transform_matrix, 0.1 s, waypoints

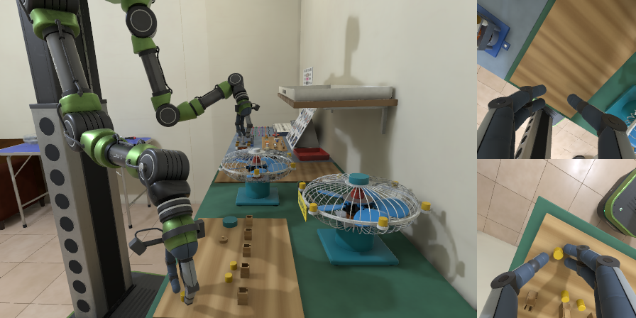R 541 -491 32, 0 1 -100, -67 74 1, 22, tips 0 -20 146, 12 19 147, -12 19 146. L 466 360 184, 0 0 -100, 65 -76 0, 32, tips 0 25 145, 12 -24 146, -12 -24 146. Base. Camera 764 -911 407, -24 94 -25, 97 24 -3
right matrix: -0.739 -0.674 -0.001 0.541 -0.674 0.738 0.007 -0.491 -0.004 0.005 -1.000 0.032; gripper: 0.022; thumb: 0.000 -0.020 0.146; index: 0.012 0.019 0.147; middle: -0.012 0.019 0.146
left matrix: 0.758 0.652 0.000 0.466 0.652 -0.758 0.000 0.360 0.000 0.000 -1.000 0.184; gripper: 0.032; thumb: 0.000 0.025 0.145; index: 0.012 -0.024 0.146; middle: -0.012 -0.024 0.146
base: 0.000 0.000 0.000

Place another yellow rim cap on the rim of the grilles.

right matrix: -0.738 -0.674 0.001 0.541 -0.674 0.738 0.006 -0.492 -0.004 0.004 -1.000 0.027; thumb: 0.000 -0.021 0.146; index: 0.012 0.020 0.147; middle: -0.012 0.017 0.146
left matrix: 0.758 0.652 0.000 0.466 0.652 -0.758 0.000 0.360 0.000 0.000 -1.000 0.183; thumb: 0.000 0.026 0.144
